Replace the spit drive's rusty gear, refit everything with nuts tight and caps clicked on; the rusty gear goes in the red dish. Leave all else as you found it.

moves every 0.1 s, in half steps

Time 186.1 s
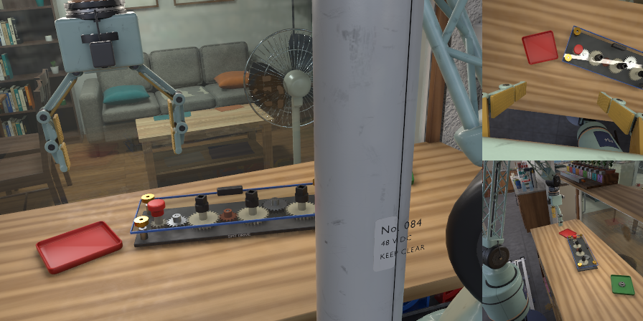C522 R444567432500600500597500525176e510403375

hold
R500498500
Re506508495
Re511516491
R500502500e512520489
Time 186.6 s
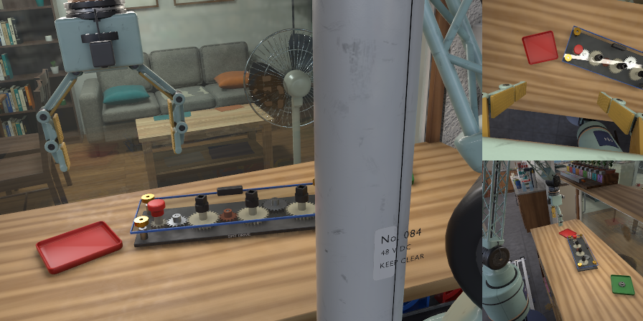C522 R444567432500600500597500525176e512404375

Re510514492
hold
hold
hold
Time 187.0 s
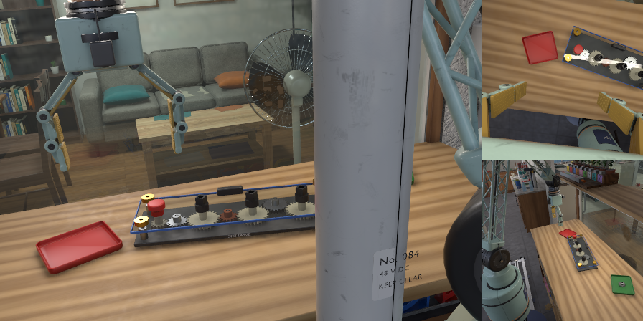C522 R444567432500600500597500525176e513406373

hold
hold
hold
B500497500
B500490500
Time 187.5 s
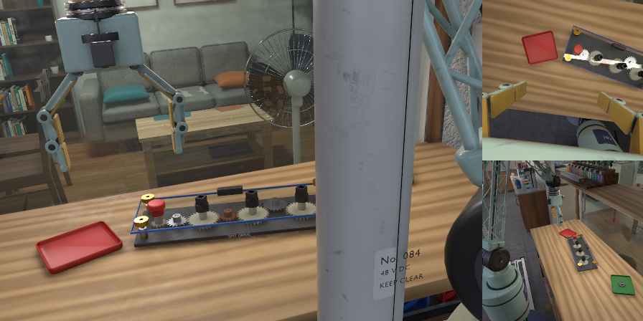C522 R445567432500600500597500525176e513406374

B500481500
B500473500
B500465500
B500458500
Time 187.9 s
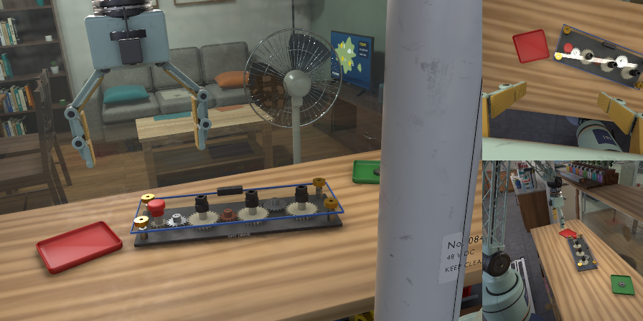C522 R456567435500600500597500525176e523406376

B500451500
B500445500
B500440500
B500437499
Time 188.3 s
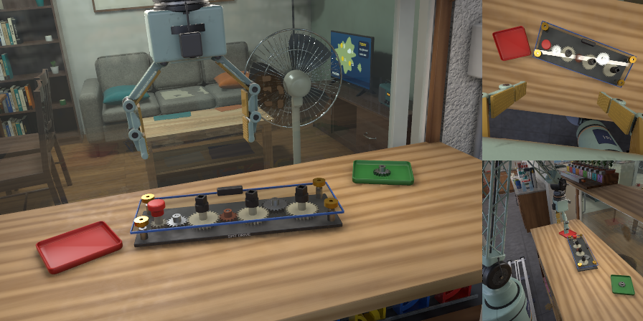C522 R480567441500600500597500525176e545406382

B500434499
B500432500
B500431500
B500432500
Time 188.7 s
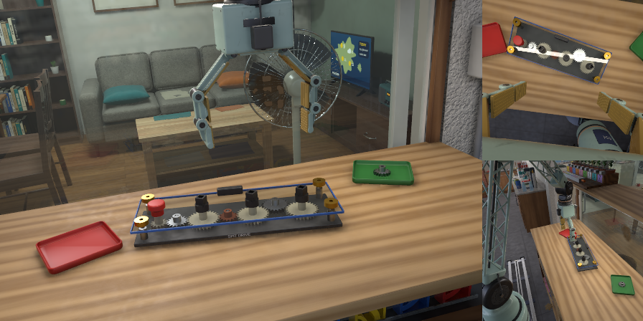C522 R508567448500600500597500525176e573406389

B500433500
B500436500
B500439500
B500444500
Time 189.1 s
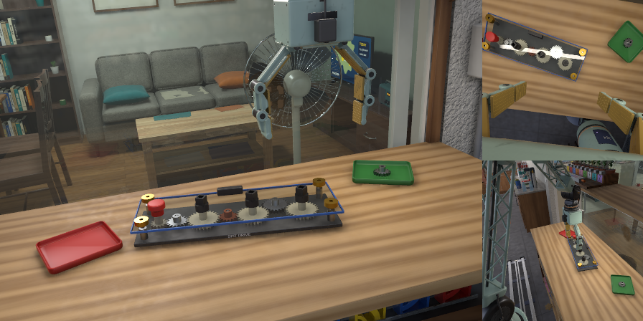C522 R533567455500600500597500525176e599406396

B500449500
B500456500
B500463500
B500470500
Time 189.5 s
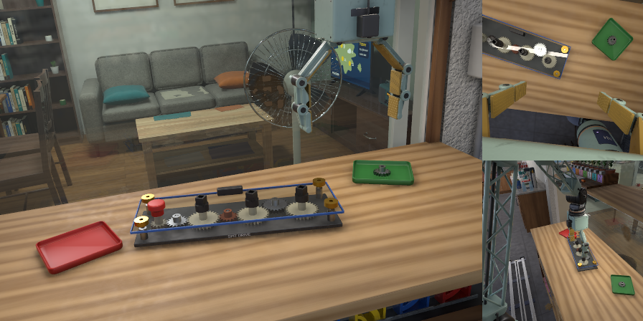C522 R551567459500600500597500525176e618406400

B500478500
B500487500
hold
hold
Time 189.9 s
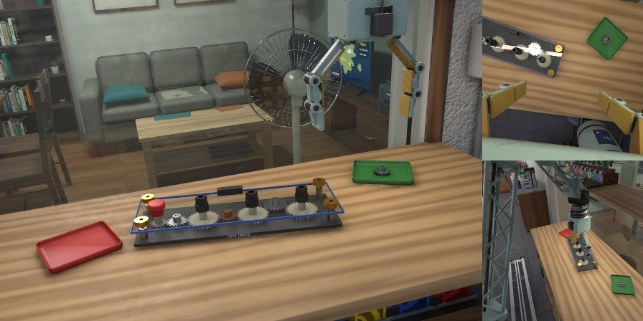C522 R556567460500600500597500525176e624406402

R496502502500500500460 B500500500
R480510508500504500460
R459518518500508500460
R432530528500510500460
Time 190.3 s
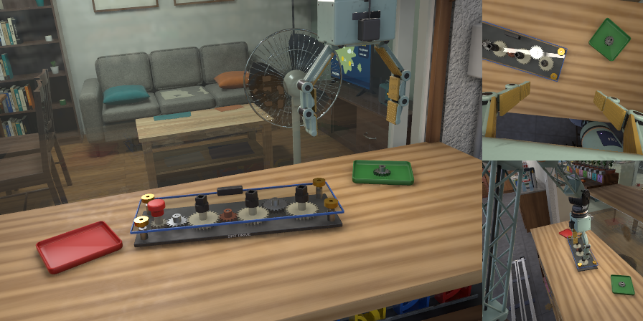C522 R549569463500600500598500521155e620408404

R419538536500510500460
R412550539500510500460
R416560537502510501460
R431574530502510504460
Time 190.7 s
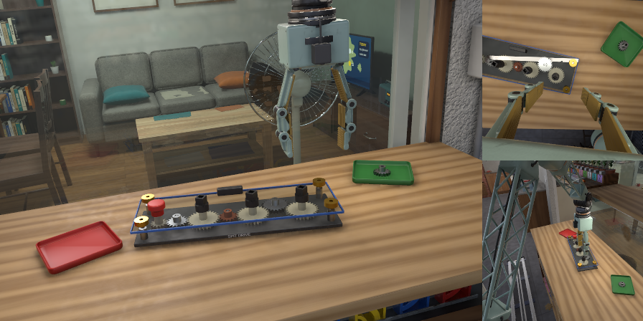C522 R532581471502600499599498513097e604418415

R449582521502510504460
R470576511502512504460
R487562505502510504473
R497538501
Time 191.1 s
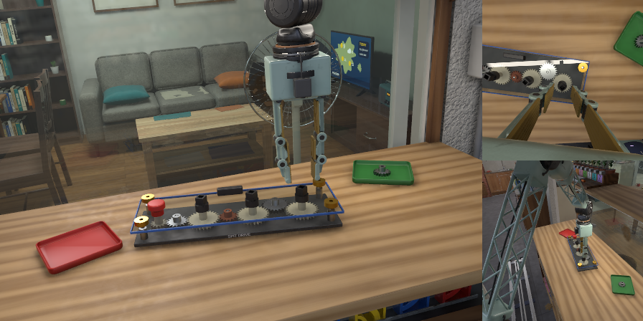C522 R526595473501600499600499506048e593428422

R500520500502502504500
R501506498
R502504501
hold
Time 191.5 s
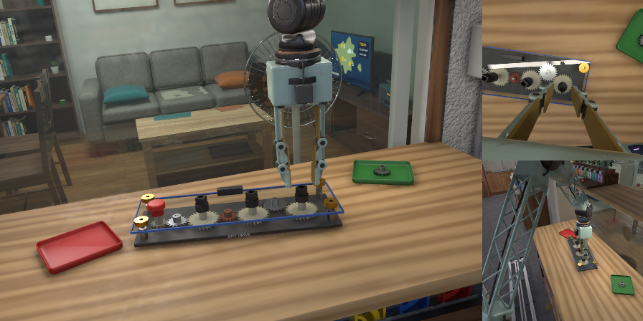C522 R526597473500600500600500506048e592429422

hold
hold
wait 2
R500514500
R498528499
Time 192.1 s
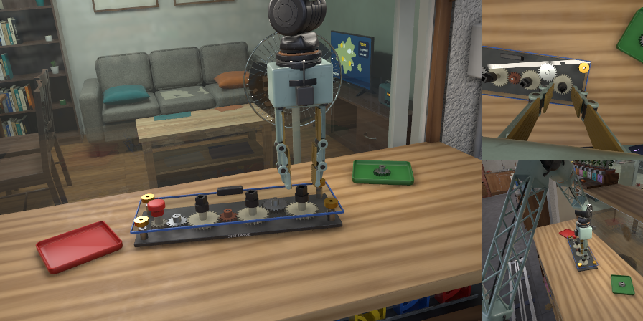C522 R526599473500600500600500506048e592429423

R498536499
R498530499
R500522500
R500516500
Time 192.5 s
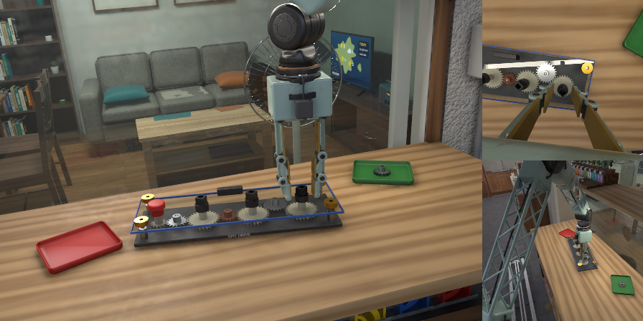C522 R526605473500600500600500506048e589432425

R500510500
R500506500
hold
hold
R500500500500500500460
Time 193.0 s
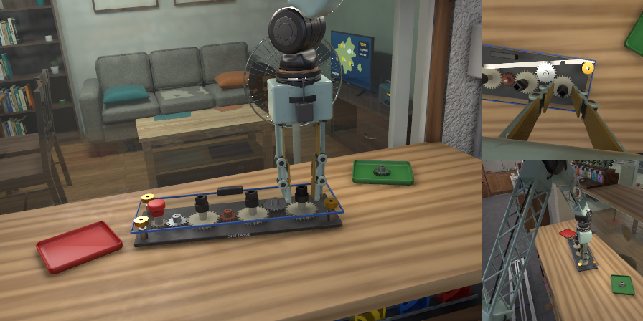C522 R526606473500600500600500506048e588433425

R500500500500500500460
R500500500500500500460
R500500500500500500460
R500500500500500500470
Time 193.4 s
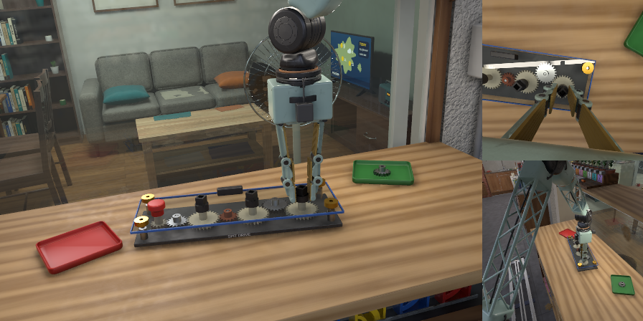C522 R526606473500600500600500506029e588433425

hold
hold
hold
R500488500
R500476500
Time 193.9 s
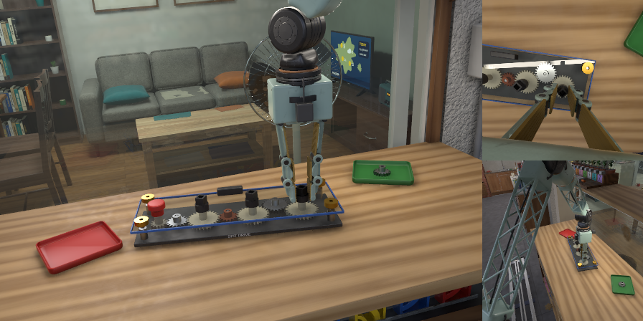C522 R526605473500600500600500506028e588432425

R500472500
R500480500
R500484500
R500480500
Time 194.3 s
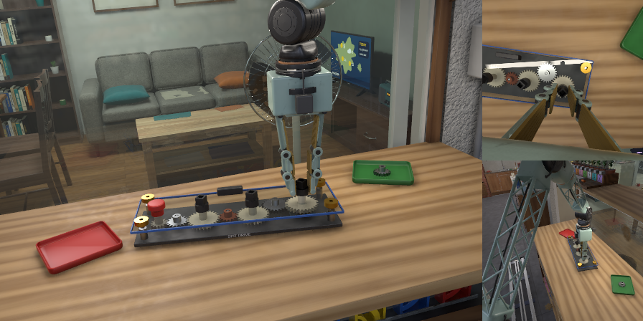C522 R526602473500600499600500506028e590431424

R500478500
R500486500
hold
hold
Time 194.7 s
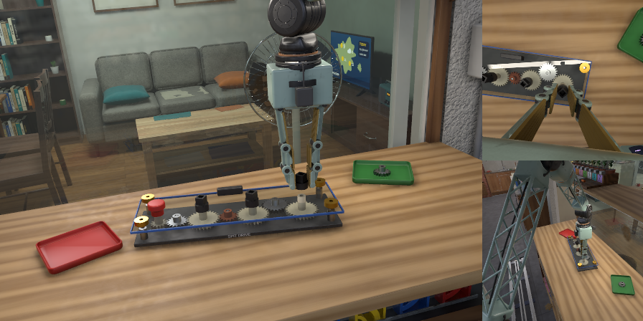C522 R526598473500600500600500506028e591429423

hold
hold
R525500503
R551500506
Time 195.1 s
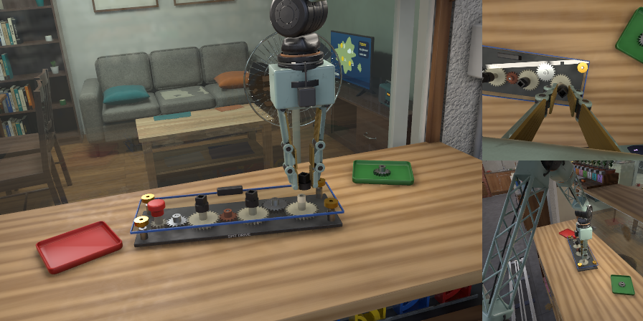C522 R529599473500600500600500506028e592429423

R580500511
R596502513
R609502515
R611502516
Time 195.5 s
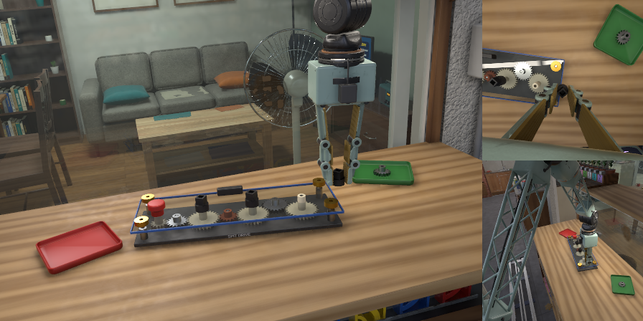C522 R550599476498600500600502506028e603423425

R611504516
R606514515501500496500
R594534512
R578556510
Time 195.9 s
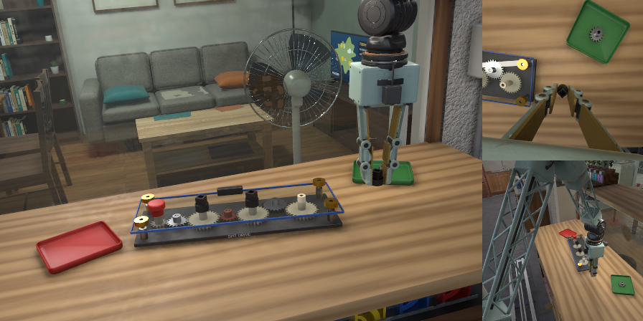C522 R571604479498600500600502506028e614420429

R549564507
R522558503
R504544501
R500532500
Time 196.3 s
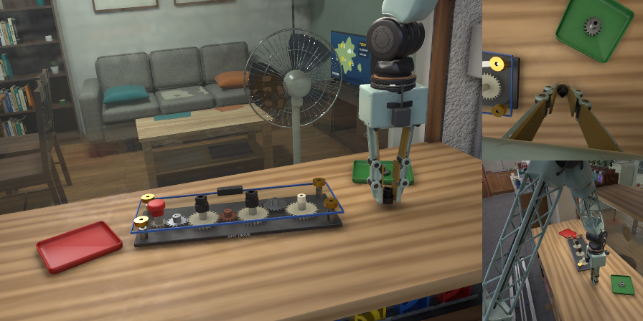C522 R576615480500600500600500506028e611426437

R501516498
R500510500502500501519
R500506500500500500500
hold
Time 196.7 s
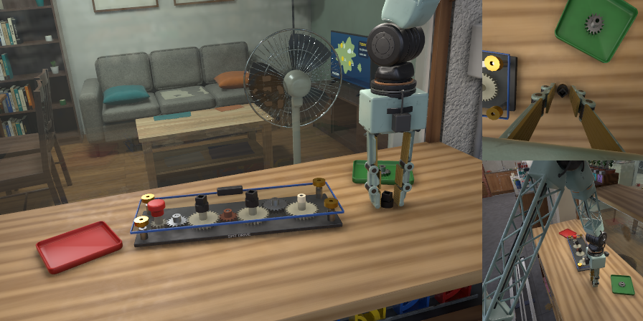C522 R576617480500600500600500506047e610427438

hold
R500498500
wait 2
R500490500
R500478500
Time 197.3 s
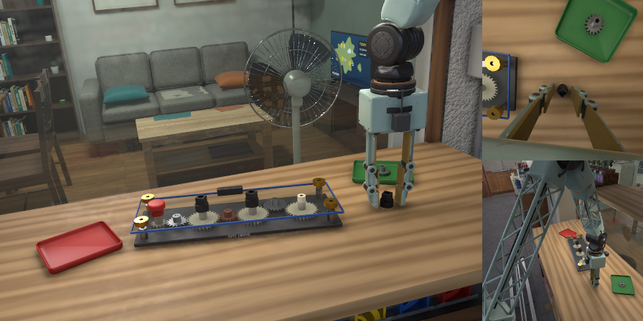C522 R576616480500600500600500506048e610427438

R500468500
R498462499
R491446499
R480430498
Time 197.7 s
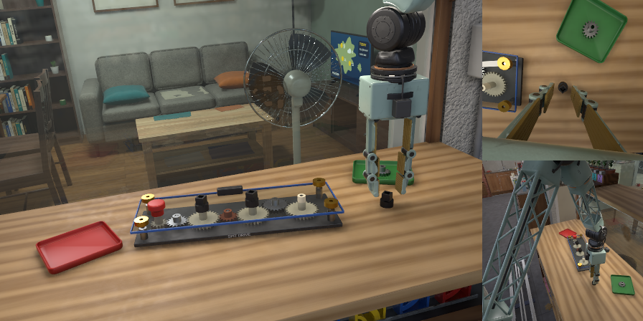C522 R575608480500600500600500506048e614422432

R450432495
R421444491
R398468490
R389486489
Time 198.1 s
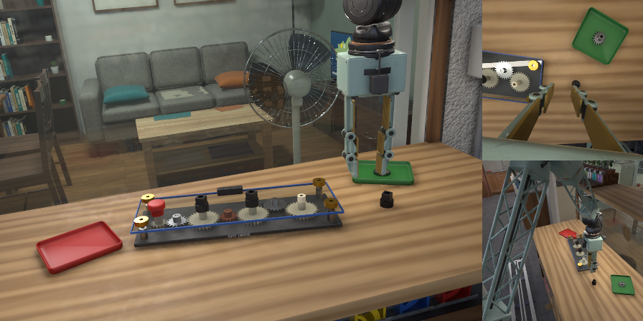C522 R561596478500600500600500506048e611419424

R386500489
R386502489
R384502488
R384502488
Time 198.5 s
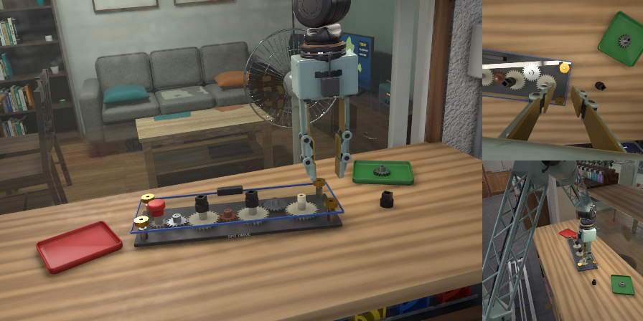C522 R537595475502600500600498506048e598425423

R384504488
R386504489
R389502489
R393502489
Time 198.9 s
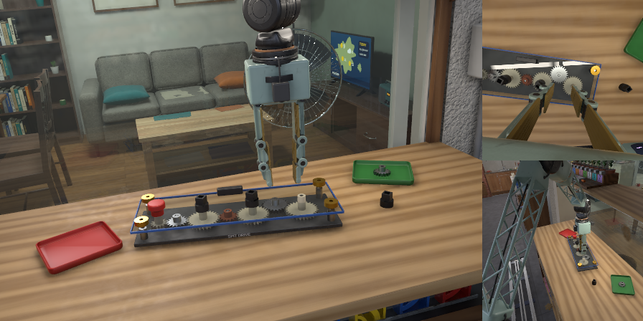C522 R513595473502600500600498506048e585433422

R411504492
R432504492
R463506497
R486510500
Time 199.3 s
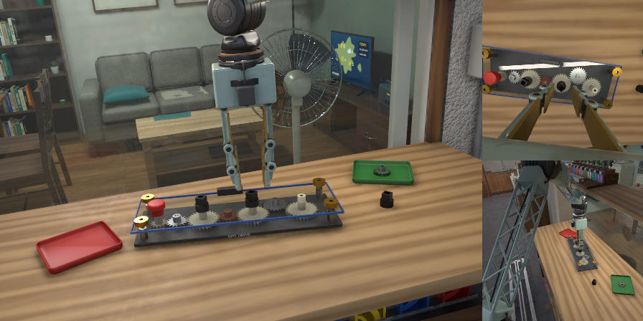C522 R499596471502600500600498506048e577439421

R497510501
R500506500
hold
hold
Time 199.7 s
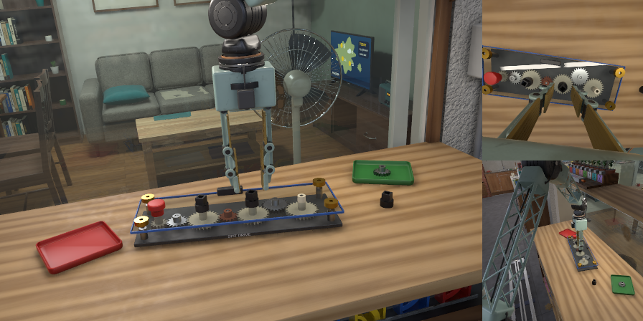C522 R499597471500600500600500506048e577439421

hold
hold
hold
R500516500
R500530500
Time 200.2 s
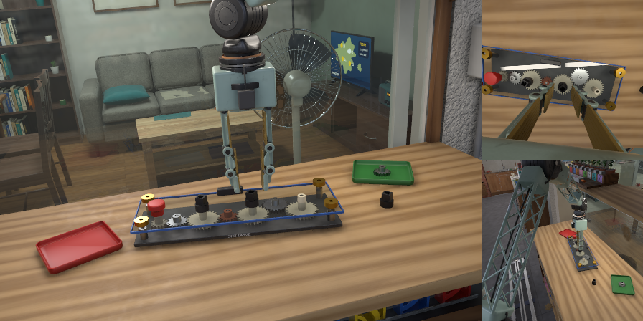C522 R499598471500600500600500506048e576439422

R500536500
R500530500
R500522500
R500516500
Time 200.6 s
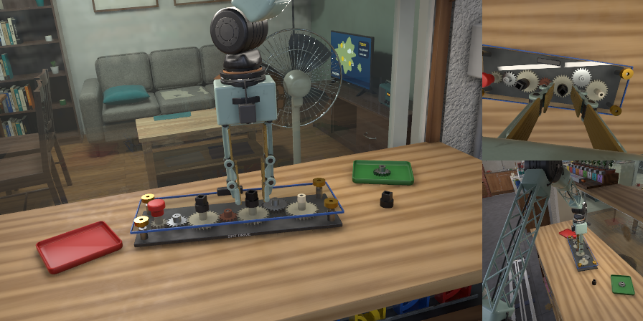C522 R499605471500600500600500506048e574443423

R500508500
R500506500
hold
hold
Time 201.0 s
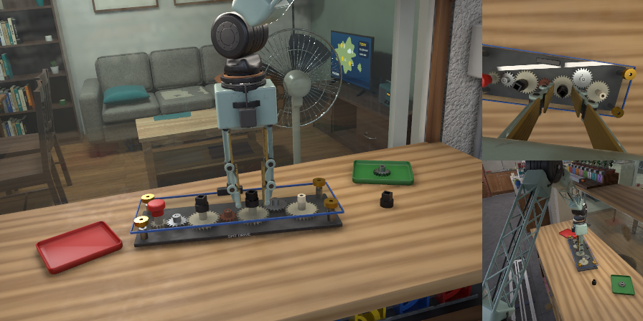C522 R499606471500600500600500506048e573443424

R500500500500500500460
R500500500500500500460
R500500500500500500460
hold
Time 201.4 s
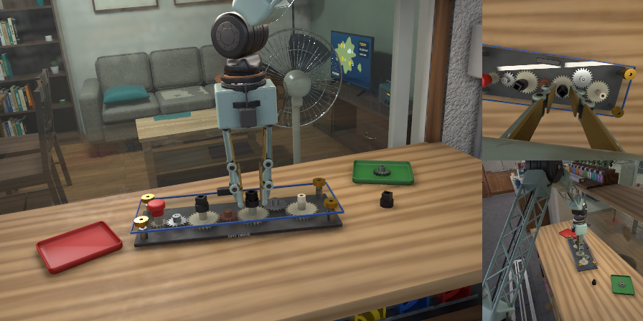C522 R499606471500600500600500506031e573443424

R500500500500500500462
hold
hold
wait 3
R500488500
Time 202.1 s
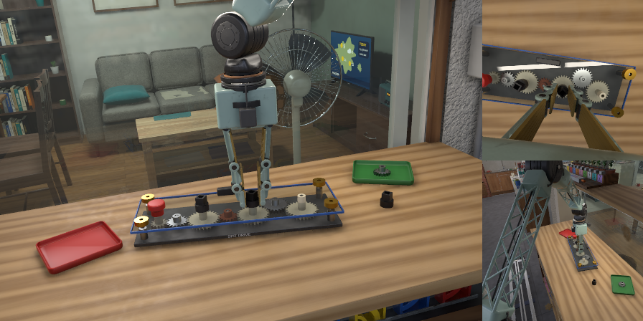C522 R499606471500600500600500506028e573443424

R500478500
R500472500
R500478500
R500482500
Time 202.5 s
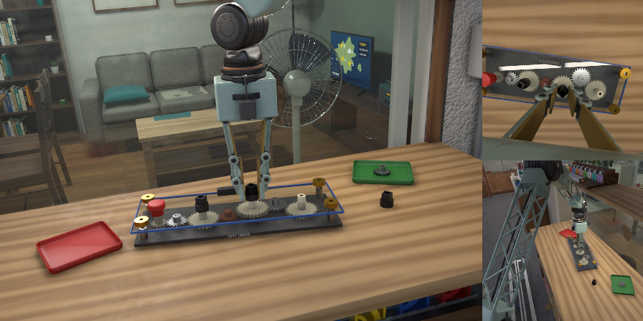C522 R499602471500600500600500506028e575441423

R500480500
R500476500
R500476500
hold
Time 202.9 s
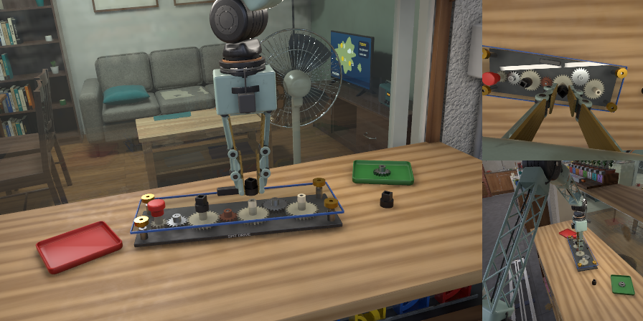C522 R499598471500600500600500506028e576439422

hold
hold
hold
R495500475
